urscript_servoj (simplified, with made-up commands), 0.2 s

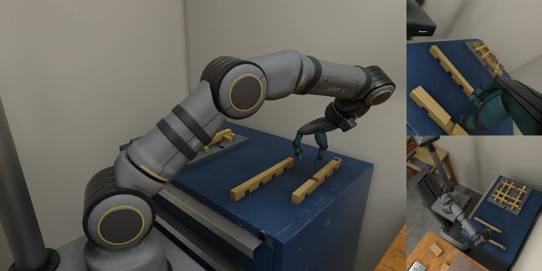R joints 23 42 3 60 32 94 -116, 517 -82 77, 0 0 -100, -5 100 0, 27, tips 13 19 104, 18 59 105, 3 59 105. Torso joints 575. Base. Camera -93 -379 390, 62 70 -36, 74 -68 -3
servoj([0.4014, 0.7347, 0.0451, 1.0488, 0.5544, 1.6382, -2.0285])
rq_move(169)
set_thumb([0.013, 0.019, 0.104])
set_index([0.018, 0.059, 0.105])
set_middle([0.003, 0.059, 0.105])
set_torso([0.575])
set_base([0.000, 0.000, 0.0000])

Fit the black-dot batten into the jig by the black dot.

servoj([0.4018, 0.8043, 0.0449, 0.9600, 0.5524, 1.6558, -2.0202])
rq_move(167)
set_thumb([0.013, 0.018, 0.105])
set_middle([0.003, 0.060, 0.106])
